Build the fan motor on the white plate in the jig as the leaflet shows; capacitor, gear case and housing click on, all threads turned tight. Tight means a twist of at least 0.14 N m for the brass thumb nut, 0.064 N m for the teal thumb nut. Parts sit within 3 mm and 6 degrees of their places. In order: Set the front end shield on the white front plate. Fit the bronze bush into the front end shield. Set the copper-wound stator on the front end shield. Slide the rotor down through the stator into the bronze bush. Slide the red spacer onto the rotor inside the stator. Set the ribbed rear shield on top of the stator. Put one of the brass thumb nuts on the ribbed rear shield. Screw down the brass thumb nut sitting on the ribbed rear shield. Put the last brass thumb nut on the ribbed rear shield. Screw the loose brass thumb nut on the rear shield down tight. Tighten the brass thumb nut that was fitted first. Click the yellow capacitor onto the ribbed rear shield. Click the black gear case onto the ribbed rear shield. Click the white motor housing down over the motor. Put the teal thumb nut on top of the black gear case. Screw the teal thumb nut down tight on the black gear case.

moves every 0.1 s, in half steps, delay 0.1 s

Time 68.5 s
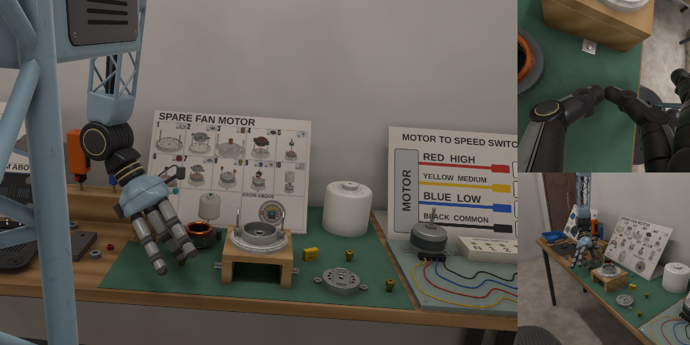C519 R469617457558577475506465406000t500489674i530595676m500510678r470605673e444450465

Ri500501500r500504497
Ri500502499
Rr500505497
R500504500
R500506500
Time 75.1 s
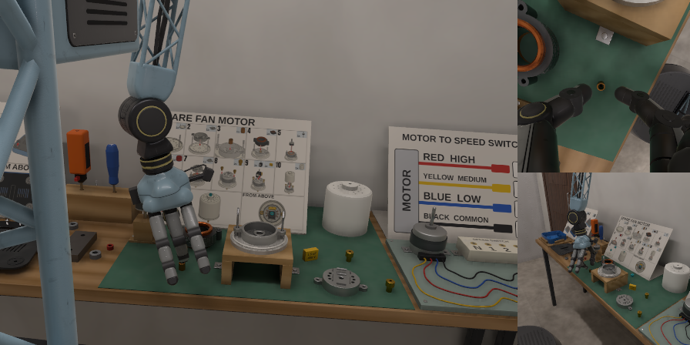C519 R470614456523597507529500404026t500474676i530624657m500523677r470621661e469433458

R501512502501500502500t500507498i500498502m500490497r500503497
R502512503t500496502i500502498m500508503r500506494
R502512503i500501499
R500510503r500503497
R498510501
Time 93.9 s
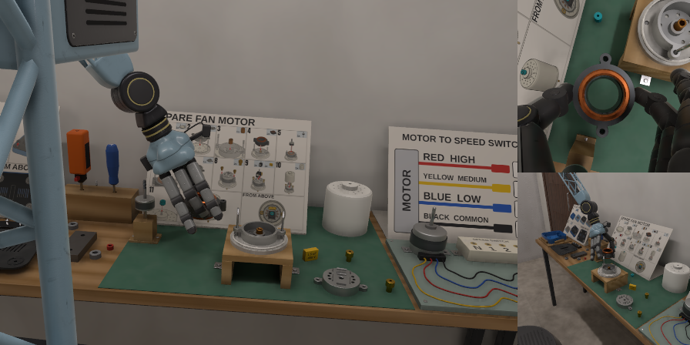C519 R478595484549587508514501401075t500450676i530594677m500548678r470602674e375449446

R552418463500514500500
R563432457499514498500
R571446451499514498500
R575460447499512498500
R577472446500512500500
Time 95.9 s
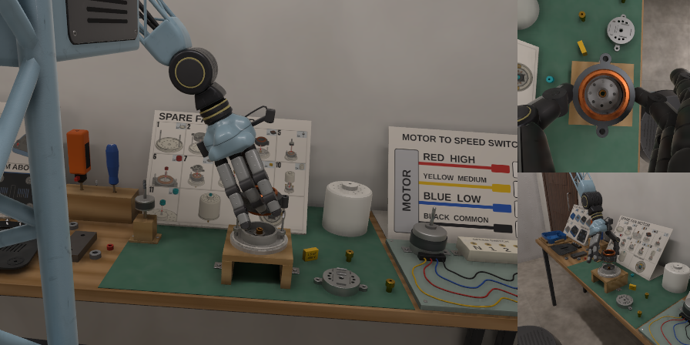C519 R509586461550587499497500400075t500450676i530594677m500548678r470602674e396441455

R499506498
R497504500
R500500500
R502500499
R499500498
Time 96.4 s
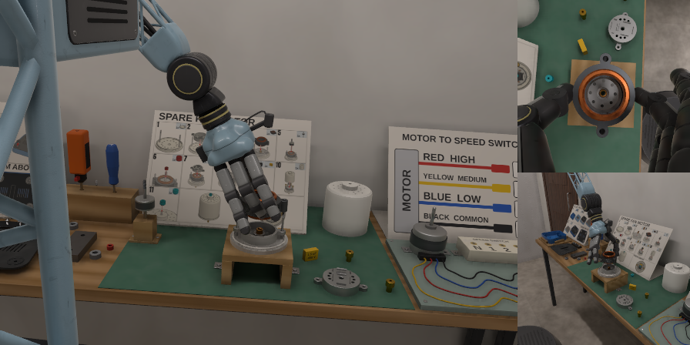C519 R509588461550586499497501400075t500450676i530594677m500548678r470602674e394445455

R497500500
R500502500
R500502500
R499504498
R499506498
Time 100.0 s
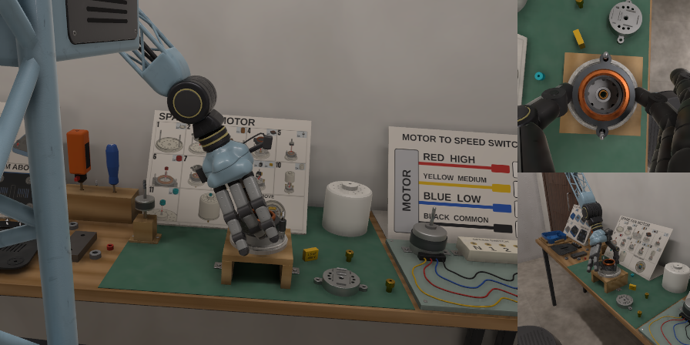C519 R509599462550586499497500400079t500448676i530594677m500550678r470599676e394456456

Rt500499500
Rt500499500i500506497m500501500r500509495
Rt500495500i500510495m500505500r500514492
Rt500490500i500517491m500509500r500518488
Rt500487500i500518489m500511500r500518487
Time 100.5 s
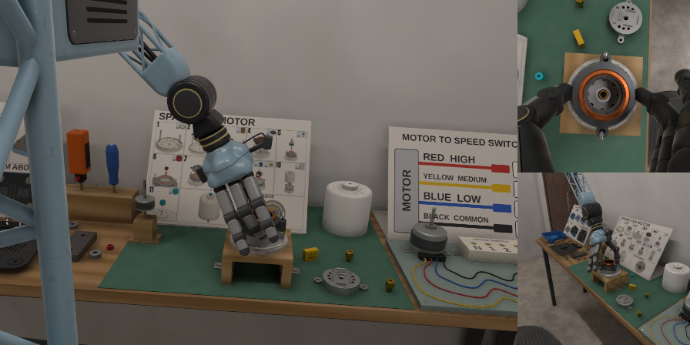C519 R509599461550586499498500400088t500444676i530604672m500555678r470607671e394456456

Rt500491500i500516489
Rt500496500i500512491m500504500r500509493
Ri500508493r500505496
Ri500505495r500505496
hold
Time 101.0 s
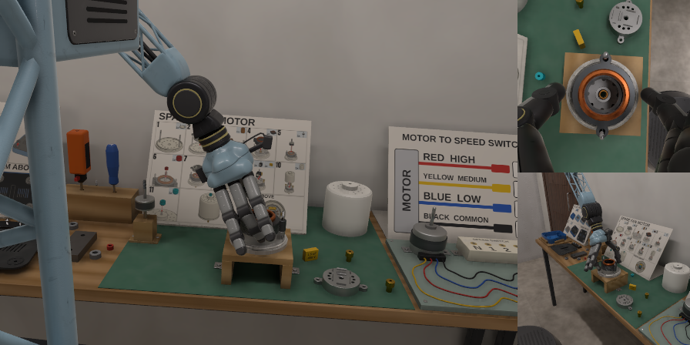C519 R509599462550586499498500400103t500436676i530622659m500562678r470618663e393456456

Rr500505496
Rr500505496
hold
Re514484505
Re533468510
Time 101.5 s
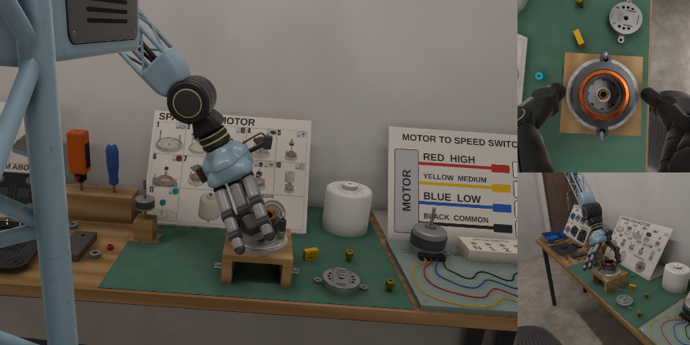C519 R508599461550586499498500400103t500436676i530624657m500562678r470624657e394455456

Re541464511
Re540468509
R499500498e536472508
Re530474507
Re526480505
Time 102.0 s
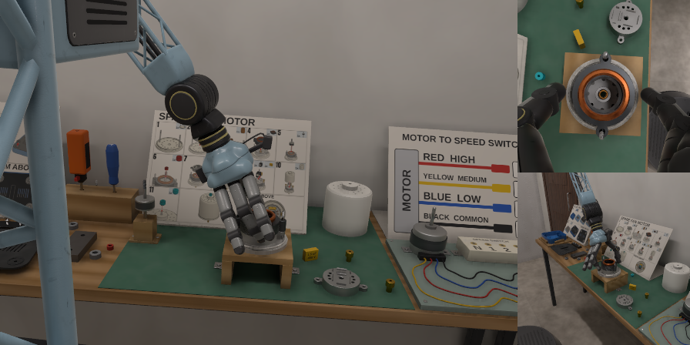C519 R509598461551586499498501400103t500436676i530624657m500562678r470625657e404447459

R500500500e524482504
Re521482504
R498496501t500501500m500499500
R500484500t500505500m500496500
R497466500t500508500m500492500
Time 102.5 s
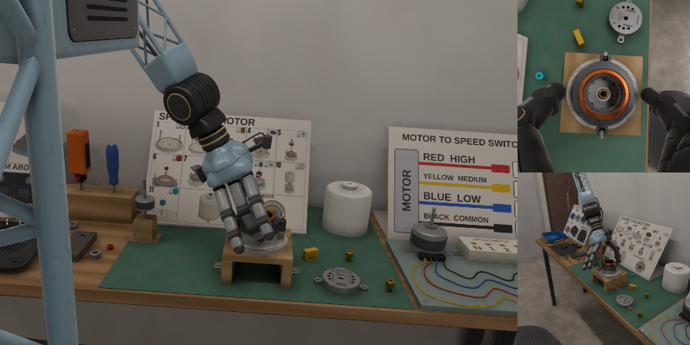C519 R508597462551586499497501400101t500437676i530624657m500561678r470625657e408443459

R482452506500494497500t500511500m500490500
R464450515499488496500t500509500m500489500
R441460522500482493500m500489500e416482466
R432472527501478492500t500505500m500488500
R433482524500474490500t500506500m500488500
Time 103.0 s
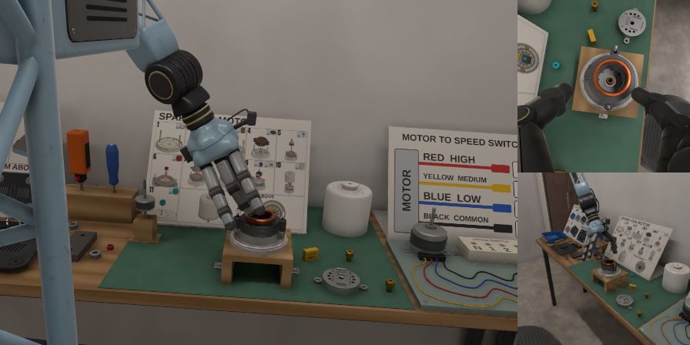C519 R498586466554584506510501400074t500448676i530624657m500545678r470625657e391437452

R434486523501472489500t500509500m500488500
R440488524501472489500t500511500m500489500
R443488524503472490500t500512500m500495500
R446490522504472489500t500512500m500496500
R445492520504472489500t500505499i500499501m500491498r500499501
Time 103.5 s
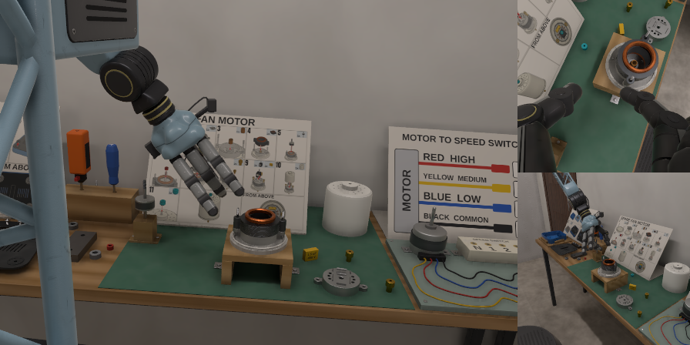C519 R482583472558579521534500406048t500461676i530624657m500532678r470625657e359451435

R443492521504470489500t500501500i500501500m500499500r500500499
R446492522505470491500t500502500m500501500r500500499
R447494520507472490500t500503500r500501499e421586404
R443494521508472491500
R441494522507470492500
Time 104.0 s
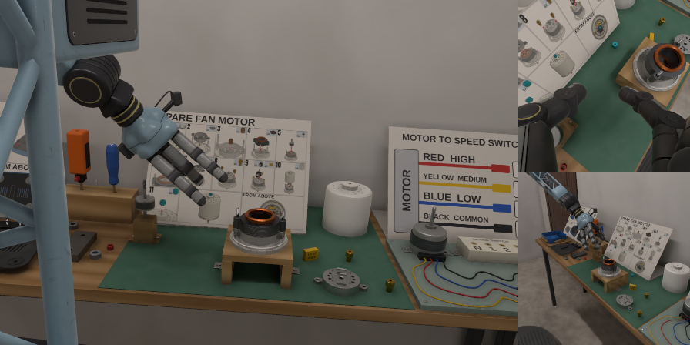C519 R466581478556573540558500418042t500466676i530625657m500531678r470625656e337471411

R440494524507470492500
R436496524508472491500
R431500525508472491500
R432502527508474494500e476550423
R438508525506478495500e486520453
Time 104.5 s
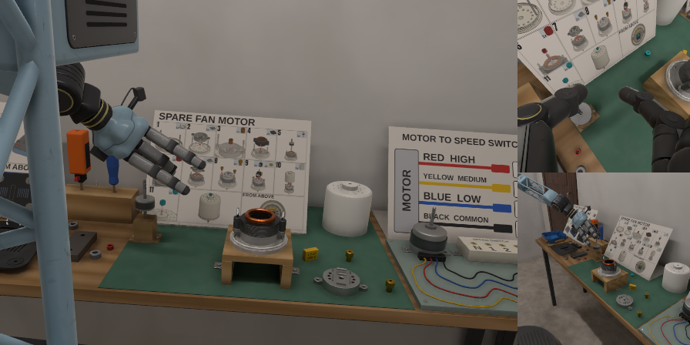C519 R449580485549566557576500435041t500466676i530625657m500531678r470625656e327489387

R456518519503486498500e493506478
R479528509502492499500e500508497
R492522503e502506503
Re501504502
hold
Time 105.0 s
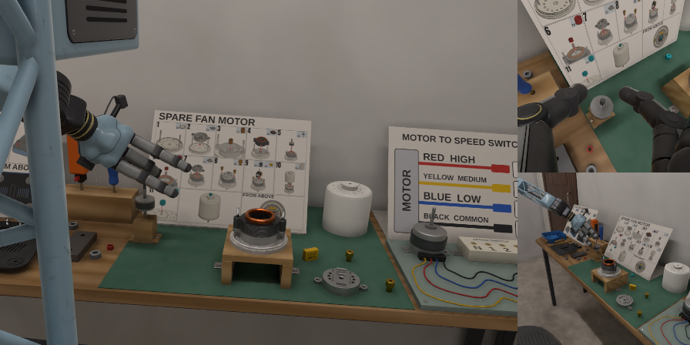C519 R442585487545564562581500441041t500466676i530625657m500531678r470625656e326490385

hold
R499510498499504498500m500499500
R499520498498508497500t500504500m500496500
R496524498496508495500t500508500m500492500
R496524498496508495500t500511500m500494500
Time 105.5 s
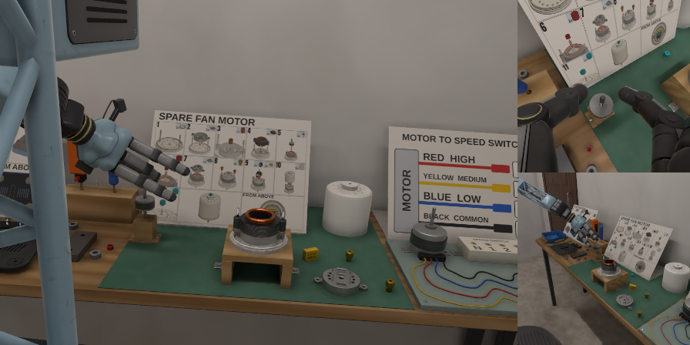C519 R442588487549564559578497438035t500469676i530625657m500527678r470625656e326488386

R498522497498506497500t500505500m500495500
R499520498t500505500m500495500
R502514499499502498500t500503499i500499501m500494498r500499501
R500510500t500513496i500496503m500481493r500494505
Rt500501500i500499500m500499500r500500501
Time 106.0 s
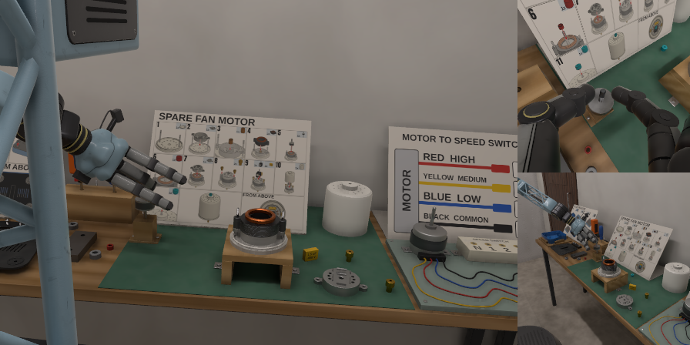C519 R442593486552564556576495435014t500479675i530624658m500516676r470624658e327489387

Rt500507498i500499501m500491497r500497502
Rt500496502i500503498m500509504r500503498
hold
hold
Rm500503501
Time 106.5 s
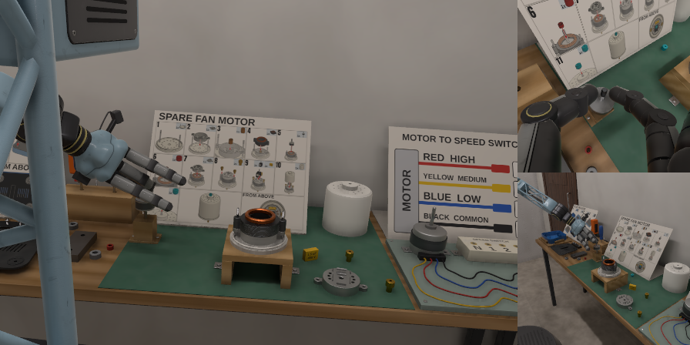C519 R442593486552564556576495435017t500479676i530624658m500519678r470625657e327489387

Ri500501499
Rt500502500m500498500
Rt500505500m500495500
Rm500495500
Rt500505500m500495500
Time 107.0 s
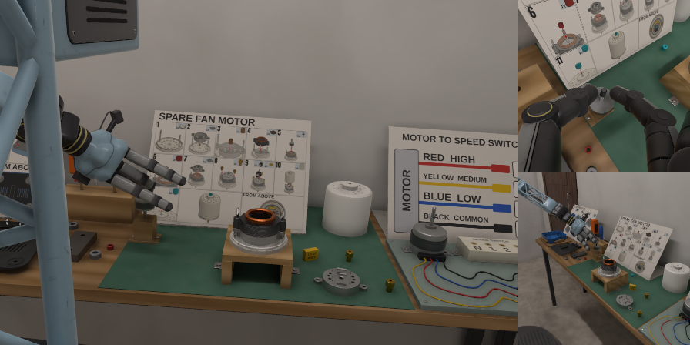C519 R442593486552564556576495435011t500482676i530623658m500516678r470625657e327489387

Rt500505500m500495500
Rt500505500m500495500
Rt500502500m500494500
Rt500504498i500501499m500492497r500499501
Rt500509496i500497503m500485493r500495504
Rt500514493i500493506m500480489r500492507
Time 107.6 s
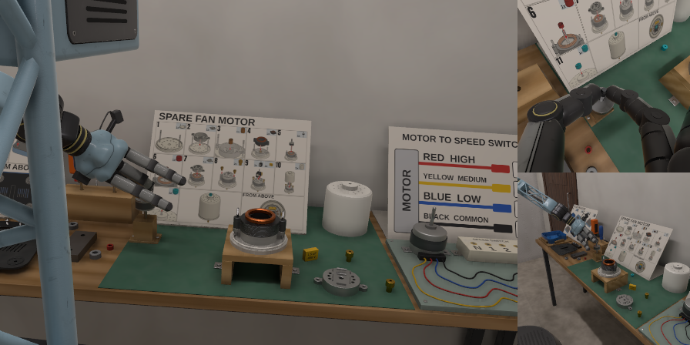C519 R442593486552564556576495435003t500485676i530622659m500511678r470623658e327489387

Rt500513494i500490508m500481490r500493506
Rt500514494i500491507m500480490r500492506
Ri500492505r500491506
Ri500495504r500493505
Ri500494504r500492505
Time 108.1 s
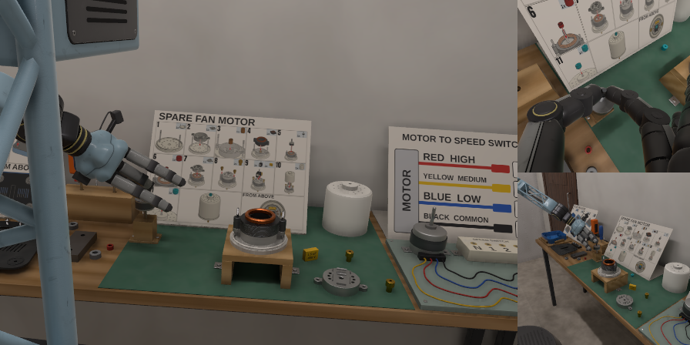C519 R442593486552564556576495435002t500486675i530610669m500511678r470611668e327489387

Ri500493504r500492505
Ri500496502
Ri500497501r500495503
Ri500496502r500496502
Ri500495503
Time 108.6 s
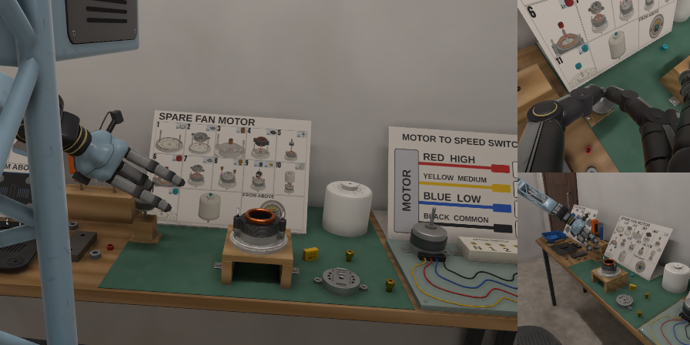C519 R442593486552564556576495435002t500486675i530603673m500511678r470602674e327489387

Ri500494503r500498501
Rr500497501
hold
Ri500498501
Rr500497501
R500494500
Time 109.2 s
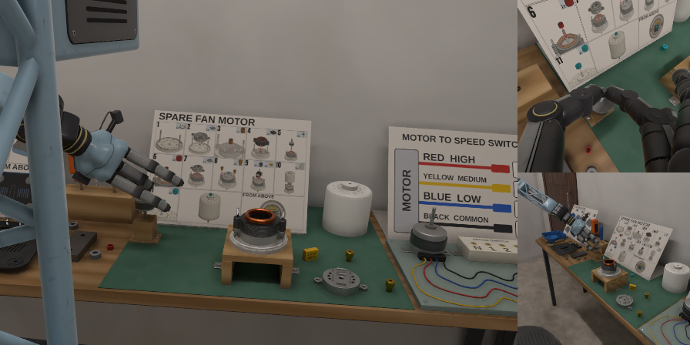C519 R442593486552564556576495435002t500486675i530596676m500511678r470596676e327489387

R502472499
R502444499e494452505
R499418498e489422506
R502402496e495408509
R517400492500502500500
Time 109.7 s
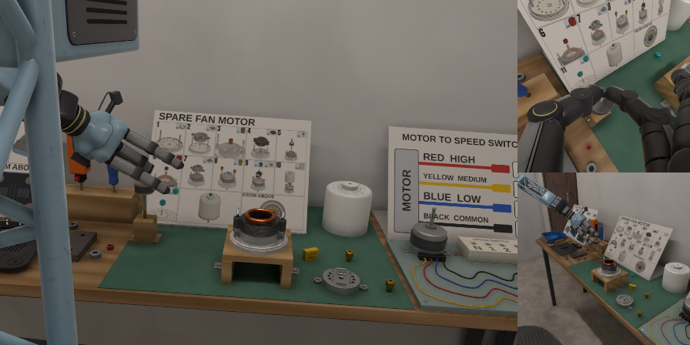C519 R442577486552564556576495436002t500486675i530595676m500511678r470595676e325475388

R538410484500504500500
R562428475500508500500e507472515
R580446469500510500500e510498523
R589460464502510499500e518508537
R593466464502510499500e524506547
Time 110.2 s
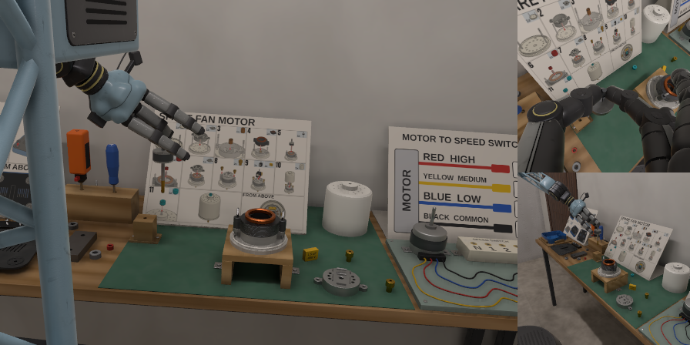C519 R458560480555564553572495431002t500486675i530595676m500511678r470595676e328466394

R595474462500512500500e529512554
R595476462500514500500e530516555
R595482460499512498500e538524559
R596484461500512497500e542528561
R596486461502512499500
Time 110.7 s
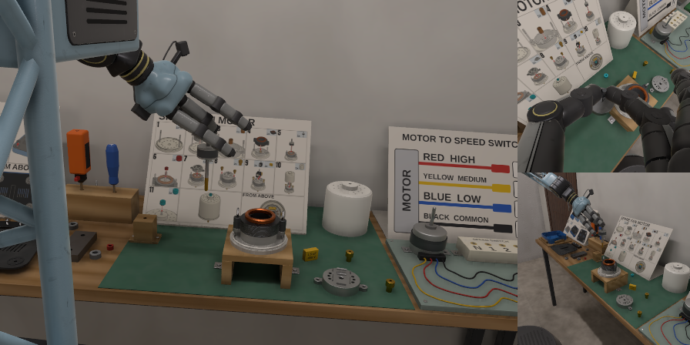C519 R484554470561564547564495424002t500486675i530595676m500511678r470595676e336471410

R596494461500512500500
R596498461500510500500
R592508462500508500500
R563534474
R530556487e526566510
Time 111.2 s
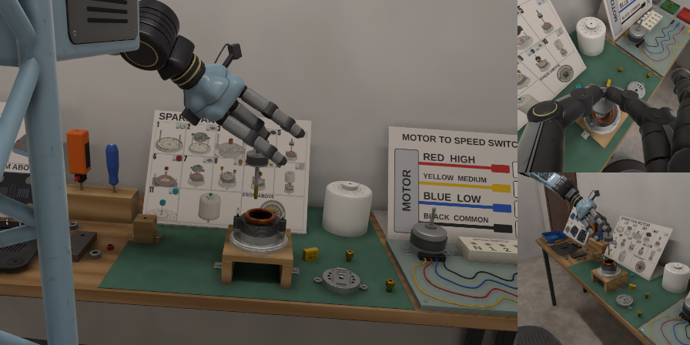C519 R507557461564564542558495419002t500486675i530595676m500511678r470595676e351485425

R508556497e508554494
R502542499e504538492
R500524500e501520494
hold
hold
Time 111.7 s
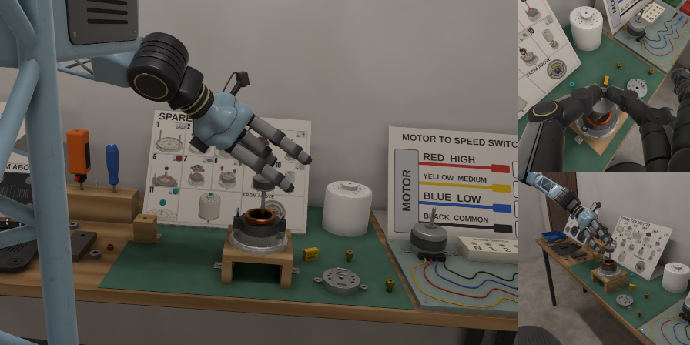C519 R508567461564564542558495419002t500486675i530595676m500511678r470595676e352494424

hold
hold
R500502497e500494503
R498504494e500492503
R496506495502500499500e499496498
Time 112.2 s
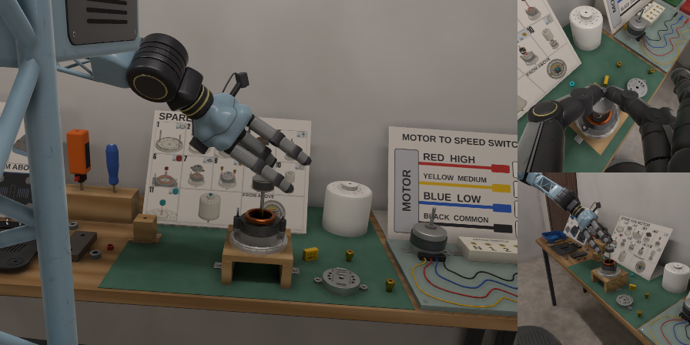C519 R508567460564564542558495419002t500486675i530595676m500511678r470595676e352493424

R496506495
R498506497e499500498
R499508498e501494504
R500508500e501494504
R500506500e501500502
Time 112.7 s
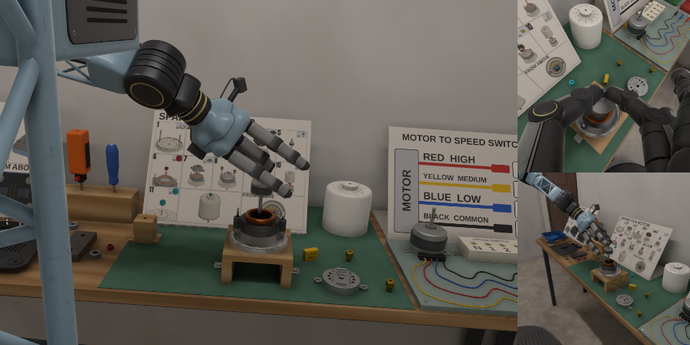C519 R508570460565563542558495419002t500486675i530595676m500511678r470595676e352493425

R499504498e500506497
R499504498e500506497
R500504500e500502500
R502504499e501500502
R502502499e504494505
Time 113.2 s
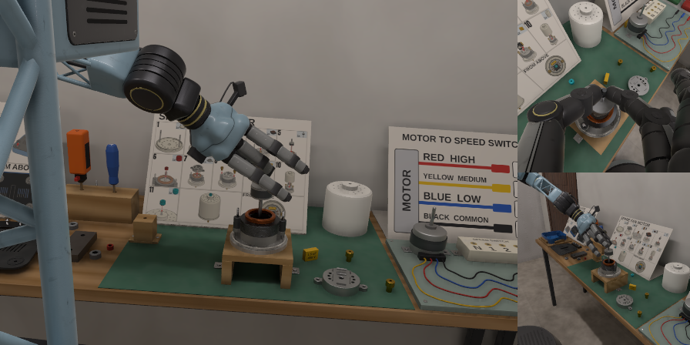C519 R508571460565563542558495419002t500486675i530595676m500511678r470595676e353494424

R500502500e503488508
R500506500e502492506
R499510498e500502500
R499510498e500508497
R499510498e500508497
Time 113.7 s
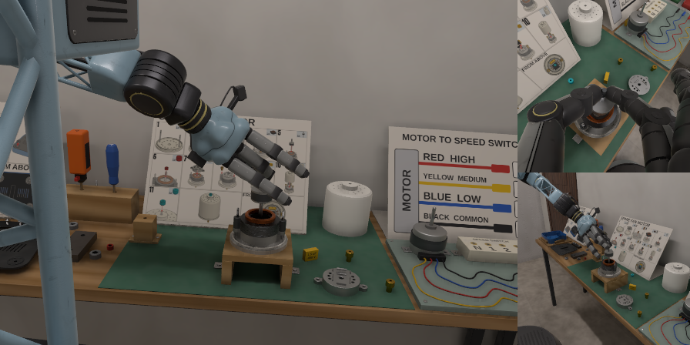C519 R508573460565563542558495419002t500486675i530595676m500511678r470595676e353494425

R500508500e503504500
R500510500e502500503
R500510500e504498505
R500510500e504498505
R500510500e504498505
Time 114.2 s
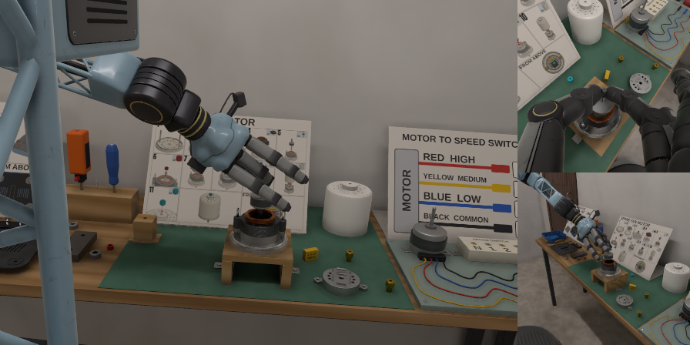C519 R508576460565563542558495419002t500486675i530595676m500511678r470595676e354494426

R499510498e502498503
R500510497e504498505
R502510499e504498505
R500510500e504498505
R500510500e504498505
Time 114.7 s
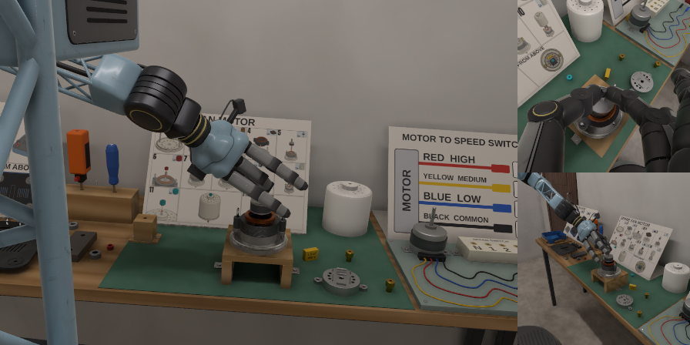C519 R508579460565563542558495419002t500486675i530595676m500511678r470595676e355494427

R499510498e504498505
R500510500e498500501
R500510500e502506499
R500510500e498508497
R499510498e500508497
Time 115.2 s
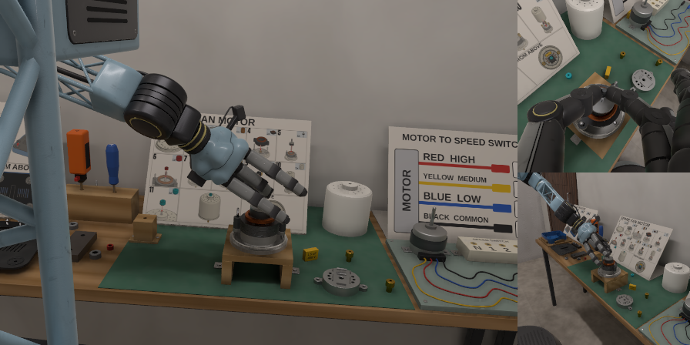C519 R508583460565563542558495419002t500486675i530595676m500511678r470595676e356496427

R499510498e500504500
R500510500e502500503
R500510500e504498505
R502510499e504500505
R500510497e504500505
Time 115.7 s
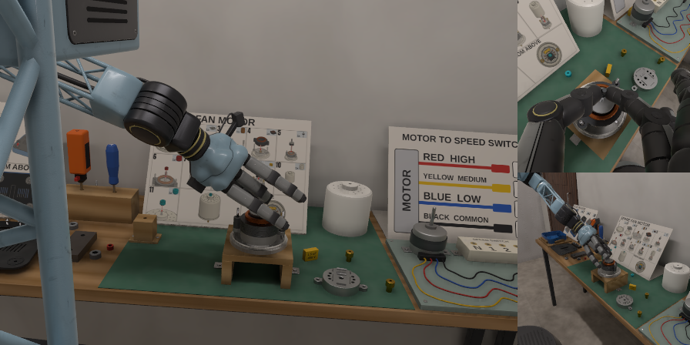C519 R508586460565563542558495419002t500486675i530595676m500511678r470595676e357496428

R500510500e504498505
R500510500e504498505
R500508500e505500504
R499506498e503502500
R499504498e499502498
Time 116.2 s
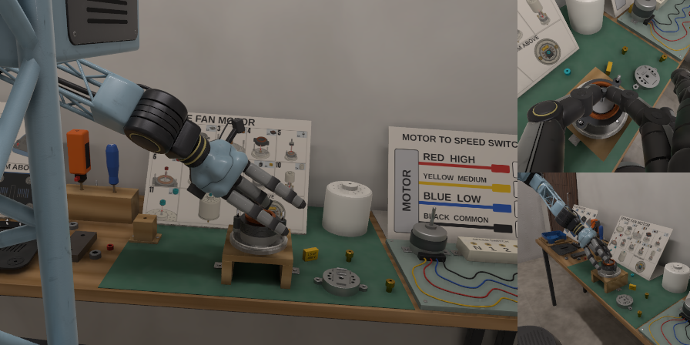C519 R508588460565563542558495419002t500486675i530595676m500511678r470595676e358497429

Re499502498
R502502499
R502504499e502494506
Re506488511
hold
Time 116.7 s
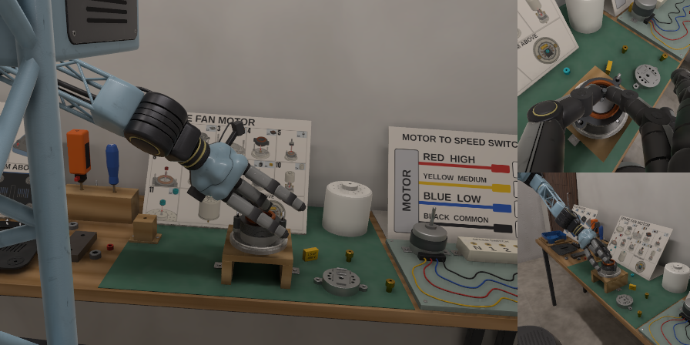C519 R508589459565563542558495419002t500486675i530595676m500511678r470595676e359496430

R500498500e495506494
Re495506494
hold
hold
hold
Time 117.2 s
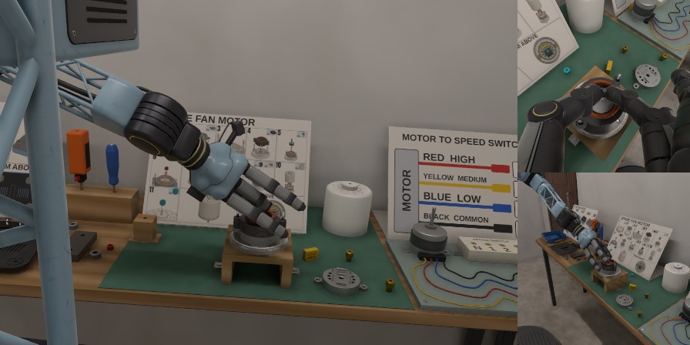C519 R508589460565563542558495419002t500486675i530595676m500511678r470595676e358497429

hold
R500500500t500508497m500489495
Rt500501500m500499500
Rt500499500m500501500
hold
Rt500499499m500500499
Rt500499499m500500499
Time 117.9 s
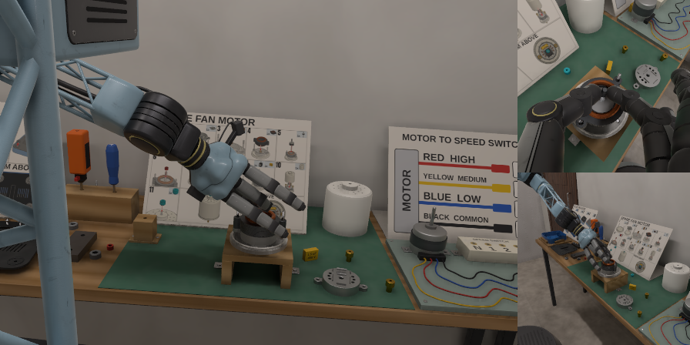C519 R508589460565563542558495419006t500485676i530595676m500514678r470595676e358497429

Rt500495500m500504500
Rt500490500i500514492m500509500r500514492
Rt500488500i500517490m500511500r500520489
Rt500492500i500516490r500520488
Ri500516489r500516488
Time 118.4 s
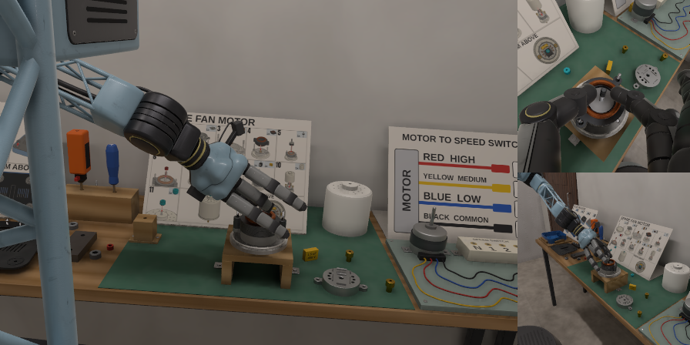C519 R508589460565563542558495419024t500475675i530608669m500522678r470610668e358497429

Ri500513490r500511491
Ri500509492r500508494
Ri500505496
hold
hold
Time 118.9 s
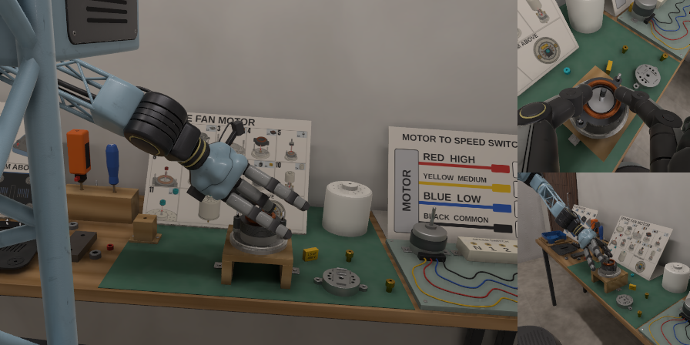C519 R508589460565563542558495419029t500473675i530624657m500525678r470625657e358497429

R500498500
R500494500
R500486500
R502480499e492494496
R502476499e492498493
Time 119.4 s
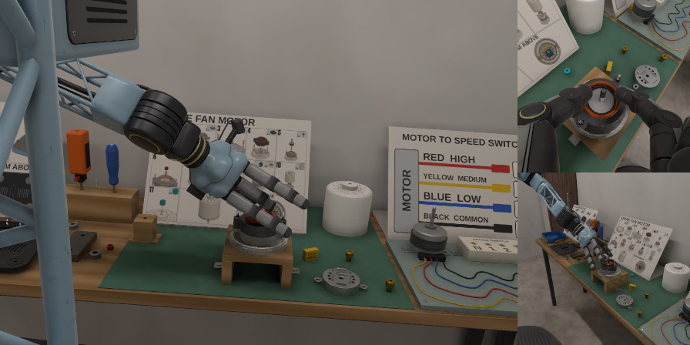C519 R508587460565563542558495419029t500473675i530625657m500525678r470624657e358495429

R500474500e485496491
R498474501e485494491
R500478500e488498491
R500484500e491502492
Re494502495
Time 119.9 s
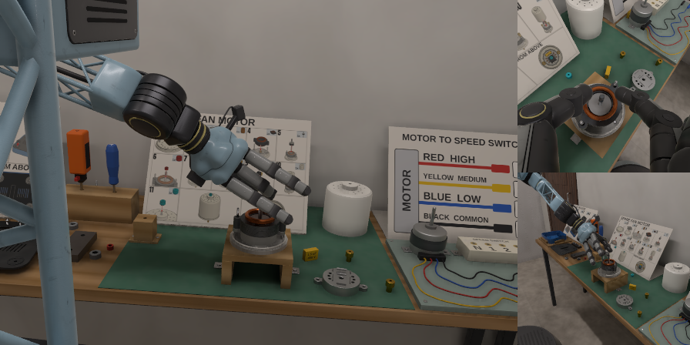C519 R508581459565564542558495419029t500473675i530625657m500525678r470624657e355495427

hold
hold
Rt500497501m500503501
Rt500483506m500517505
Rt500460507m500540506
Rt500446501m500554500
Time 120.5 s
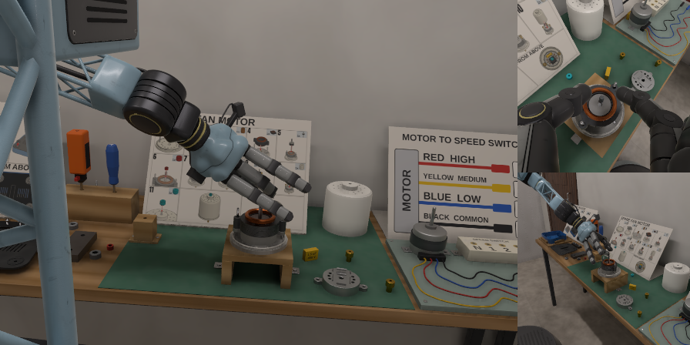C519 R508581460565563542558495419048t500464679i530625657m500535682r470624657e355495427

Rt500451496m500548495
hold
Rt500484495
Rt500493497
hold
